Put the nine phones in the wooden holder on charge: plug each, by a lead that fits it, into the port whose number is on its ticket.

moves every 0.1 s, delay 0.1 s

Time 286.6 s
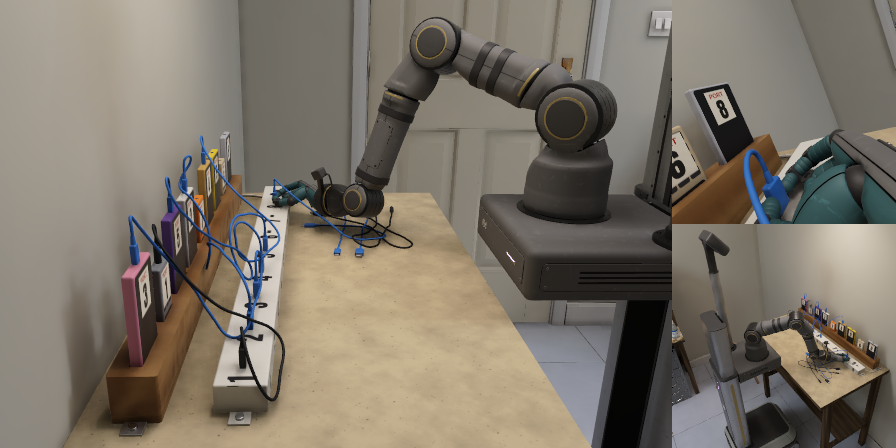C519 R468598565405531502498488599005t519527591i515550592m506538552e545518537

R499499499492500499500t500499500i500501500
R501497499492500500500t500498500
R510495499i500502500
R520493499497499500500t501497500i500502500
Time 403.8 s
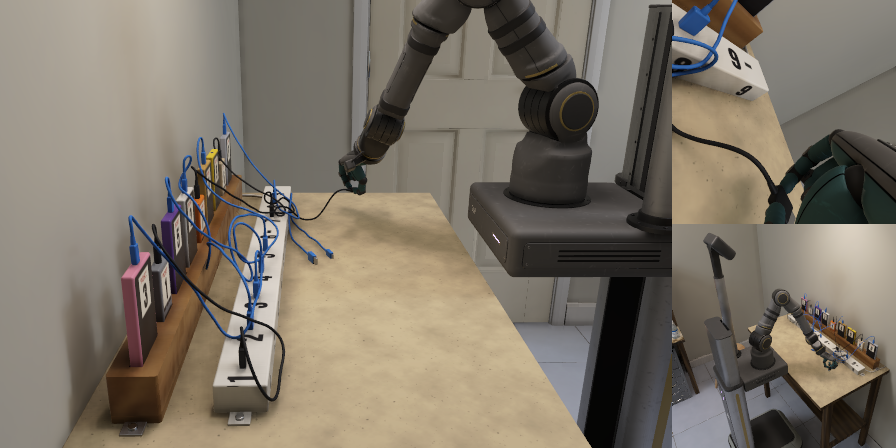C519 R509595573505597524448482584005t515526590i515550592m506538553e557488515

R482493460491507527500t500505498i501495498
R482494459488508528500
R482494459487508529500
R483494460486509529500
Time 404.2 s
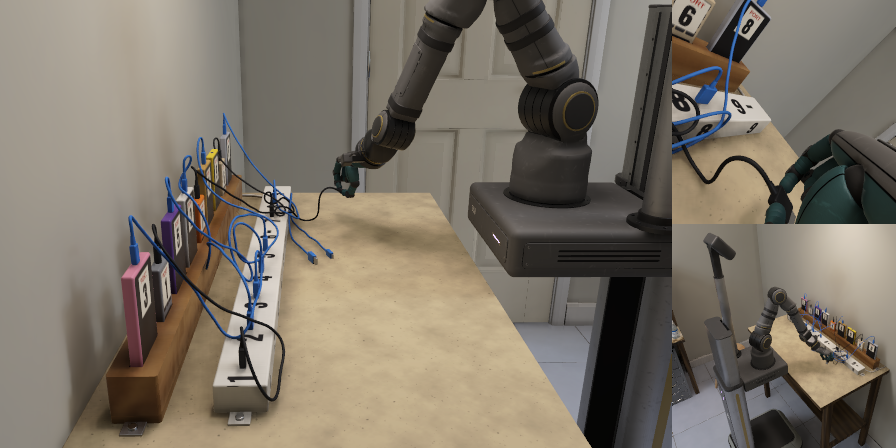C519 R503592560477596516461476589005t514526590i515550592m506538553e561486513

R484495462486509530500
R484495463486509530500
R485496464487508531500
R485497465487507532500
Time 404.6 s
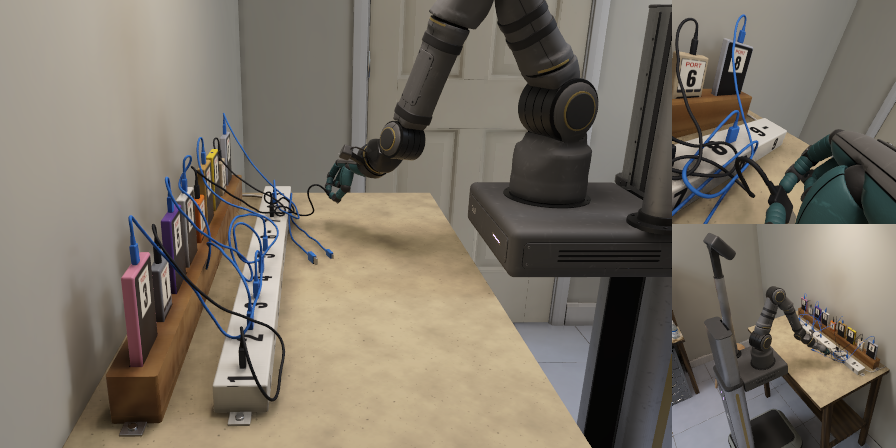C519 R496590546447585506479480596005t514526590i515550592m506538553e561486511

R486498465487506533500
R485500466487505534500
R482505472486503535500
R481511479487502533500t501505498i501494497
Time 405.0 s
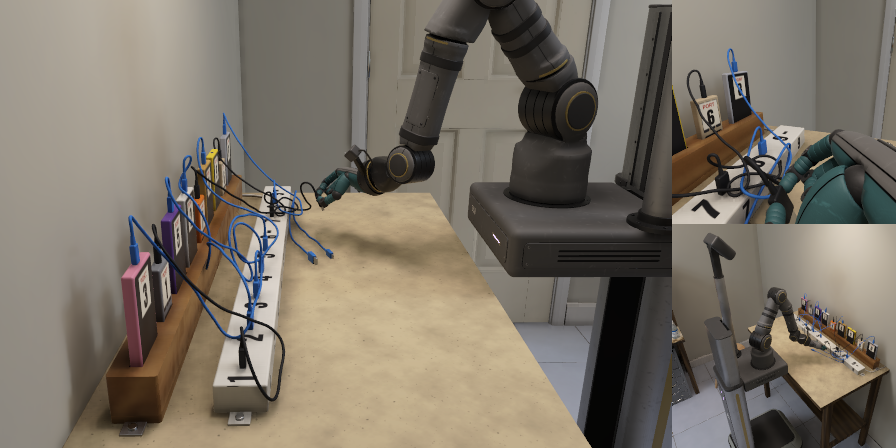C519 R491588534420560500492489599005t514526590i515550592m506538553e556491505

R486511487490501524500i501495497
hold
hold
R499500501
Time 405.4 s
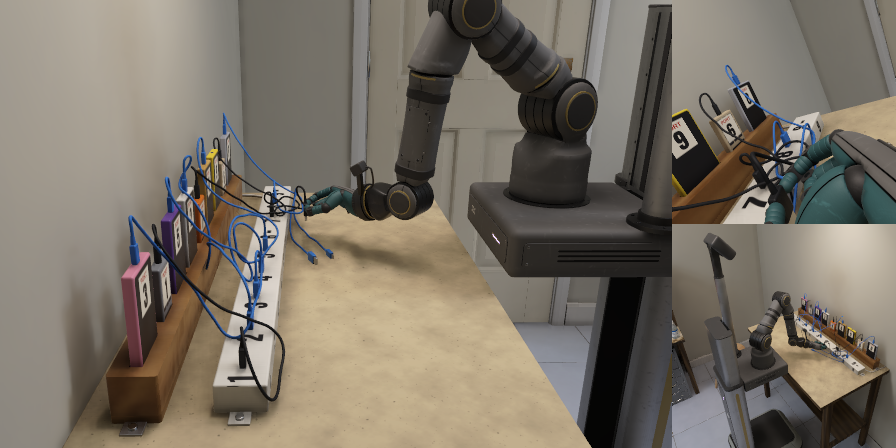C519 R485590528406533496496500600005t515526590i515550592m506538553e548501500

hold
hold
R491500496t501507497i501492496
R482500491500501500500t501510496i502490495
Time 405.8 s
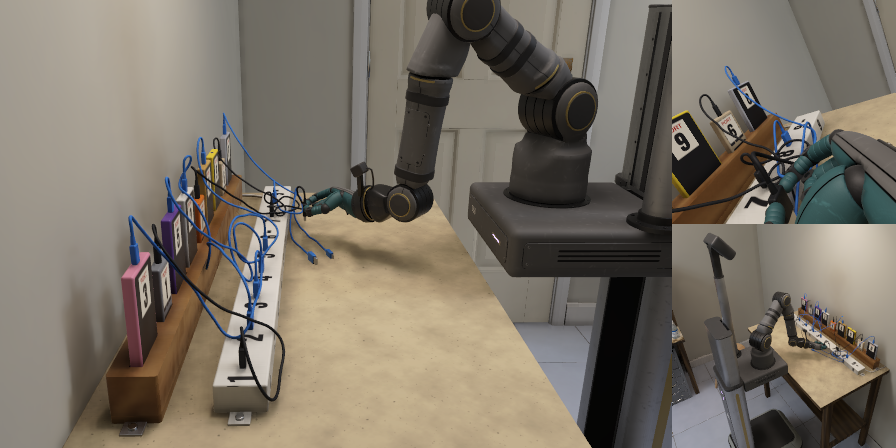C519 R485590528405532496496500600005t515526590i515550592m506538553e547502500

R474500486500502499500
R472500485t501511495i502489494
R472500484501502499500
R473501485
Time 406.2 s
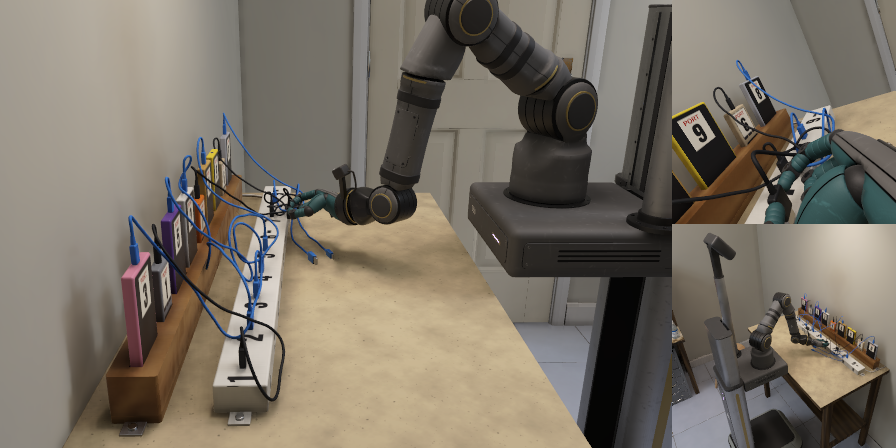C519 R477591524406533498498500600005t515526590i517550592m506538553e547503499

R477504490500501500500
R483505495
R490505499
hold
